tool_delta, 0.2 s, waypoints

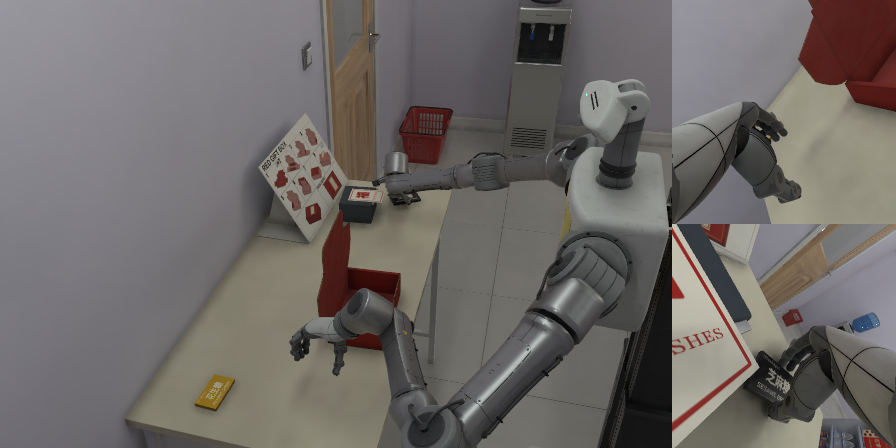R 188 1197 1987, 32 94 10, -10 -7 99, 55, tips 12 10 134, 25 79 135, 6 84 135, -11 78 131. L -86 1082 1078, -15 99 -7, 83 9 -55, 76, tips 11 -5 134, 25 -97 136, 6 -97 135, -11 -97 131. Base. Camera 2064, -3 55 83, 100 5 0

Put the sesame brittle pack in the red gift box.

R501500505499500501482t502523497i499488498m500495499r500500500 L500499500500500500499t500500500i500500500r500500500 B500500500
